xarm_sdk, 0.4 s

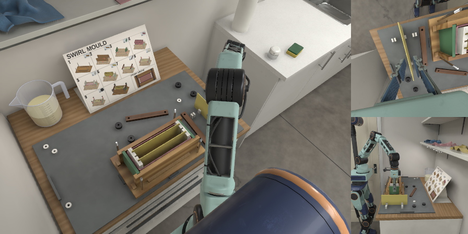R 426 -400 173, 0 5 -100, -4 100 5, 26. Base. Camera -1 222 1052, 42 -39 -82, -60 -80 8
arm.set_servo_cartesian([426.2, -400.0, 173.0, 177.3, 0.0, -177.9])
arm.set_gripper_position(160)
base.move(0.0, 0.0, 0.0)

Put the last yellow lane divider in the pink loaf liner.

arm.set_servo_cartesian([427.4, -404.5, 150.8, 177.8, 0.5, -179.5])
base.move(-0.1, -0.1, 0.0)
